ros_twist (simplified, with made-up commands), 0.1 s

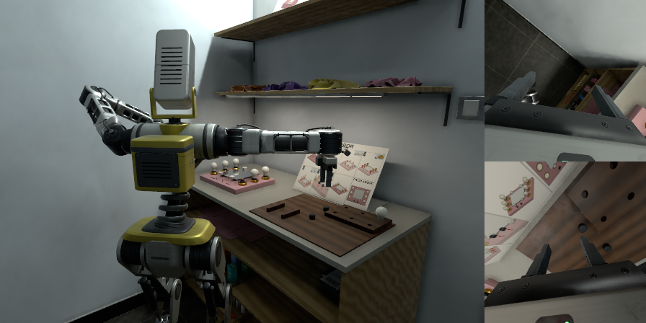R 330 -562 122, 0 0 -100, -97 -23 0, 58. L 392 286 169, 12 32 -94, 94 -34 0, 110. Base. Camera -902 -377 493, 96 14 -22, 15 -99 -1

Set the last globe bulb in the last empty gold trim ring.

right_twist: {linear: {x: -0.143, y: -0.185, z: -0.014}, angular: {x: 0.02, y: -0.01, z: 0.59}}
right_gripper: {position: 0.058}
left_twist: {linear: {x: 0.000, y: 0.000, z: 0.000}, angular: {x: 0.00, y: 0.00, z: 0.00}}
left_gripper: {position: 0.110}
cmd_vel: {linear: {x: 0.000, y: 0.000}, angular: {z: 0.00}}
